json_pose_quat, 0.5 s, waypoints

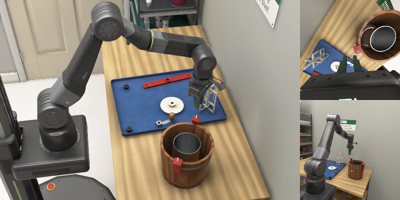R 625 -41 1056, 0 0 -100, -69 -72 0, 19. Base. Camera 255 -1119 2204, 11 69 -71, 99 -15 1
{"arm": {"position": [0.625, -0.041, 1.056], "rotation": [0.000, -0.928, 0.372, -0.002], "gripper": 0.019}, "base": [0.000, 0.000, 0.000]}

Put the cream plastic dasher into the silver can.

{"arm": {"position": [0.723, 0.140, 1.052], "rotation": [-0.001, -0.880, 0.475, 0.001], "gripper": 0.032}}
